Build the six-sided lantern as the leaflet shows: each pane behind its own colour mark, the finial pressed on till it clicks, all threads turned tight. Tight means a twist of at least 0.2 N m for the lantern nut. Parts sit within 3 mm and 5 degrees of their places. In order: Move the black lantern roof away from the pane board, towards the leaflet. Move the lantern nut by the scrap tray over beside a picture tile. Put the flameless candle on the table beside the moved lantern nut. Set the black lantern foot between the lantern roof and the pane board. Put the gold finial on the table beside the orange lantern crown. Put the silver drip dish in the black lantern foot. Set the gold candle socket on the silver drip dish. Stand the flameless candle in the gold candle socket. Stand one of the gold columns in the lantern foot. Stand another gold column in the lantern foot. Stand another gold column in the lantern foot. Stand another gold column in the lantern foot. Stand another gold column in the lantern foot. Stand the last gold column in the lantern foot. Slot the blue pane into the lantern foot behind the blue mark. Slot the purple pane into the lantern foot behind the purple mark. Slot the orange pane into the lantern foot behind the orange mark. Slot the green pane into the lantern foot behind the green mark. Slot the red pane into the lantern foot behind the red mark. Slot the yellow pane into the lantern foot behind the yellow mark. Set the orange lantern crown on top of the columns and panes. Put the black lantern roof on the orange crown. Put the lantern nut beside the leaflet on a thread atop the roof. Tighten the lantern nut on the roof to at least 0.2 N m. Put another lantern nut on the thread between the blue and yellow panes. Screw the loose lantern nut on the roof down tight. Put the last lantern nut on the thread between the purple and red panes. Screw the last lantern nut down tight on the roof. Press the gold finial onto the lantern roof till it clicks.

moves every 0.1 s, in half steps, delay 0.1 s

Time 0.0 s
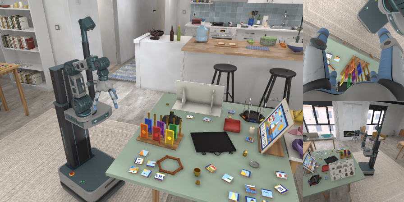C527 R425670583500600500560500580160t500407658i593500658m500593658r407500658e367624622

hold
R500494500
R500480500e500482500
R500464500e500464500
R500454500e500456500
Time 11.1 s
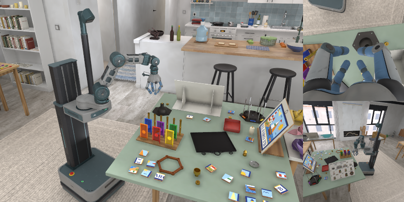C527 R500692676501600500596499529034t500472656i527500655m500525655r474500655e431616649

R427440442499512503500
R427440442501512502500i503500501
R427438442501512502500m500501500r499500500
R429440443499510503500
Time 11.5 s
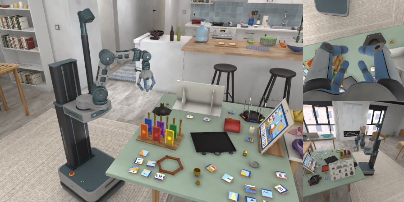C527 R485679664501600501598499520046t500467657i532500658m500532658r468500658e413610639

R438452449499508503500
R450472461
R468488475
R486496490
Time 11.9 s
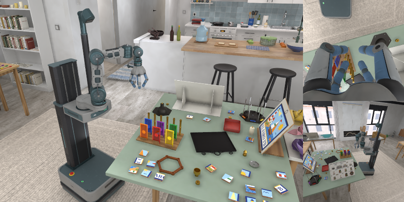C527 R472670655501600501599499516046t500467657i532500658m500532657r468500657e402609634

hold
hold
E502500
E516500
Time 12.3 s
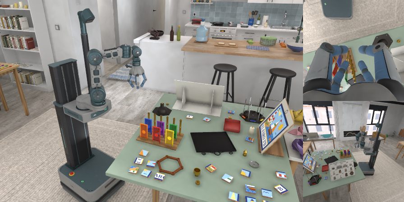C527 R472670654500600500599500516046t500467657i532500658m500532657r468500657e402609633

E542499
E575498
E606496
E630496
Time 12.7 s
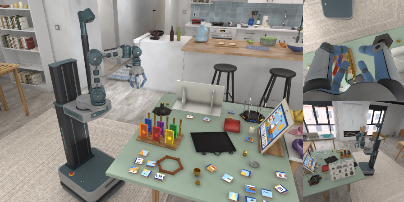C527 R472670654500600500599500516046t500467657i532500658m500532657r468500657e402609633

E643495
E643496
E632496
E609497
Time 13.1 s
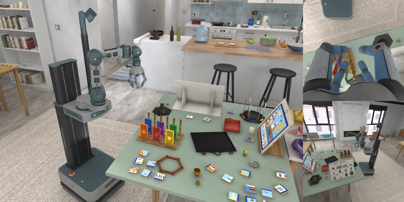C527 R472670654500600500599500516046t500467657i532500658m500532657r468500657e402609633

E577498
hold
hold
hold
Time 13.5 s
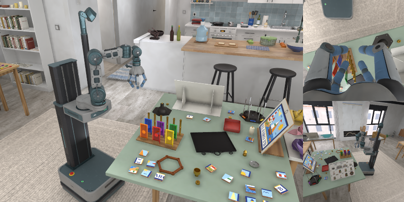C527 R472670654500600500599500516046t500467657i532500658m500532657r468500657e402609633

hold
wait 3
E497500
E484500
E463500
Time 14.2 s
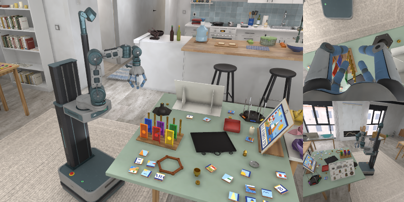C527 R472670654500600500599500516046t500467657i532500658m500532657r468500657e402609633

E438500
E412500
E388500
E366500
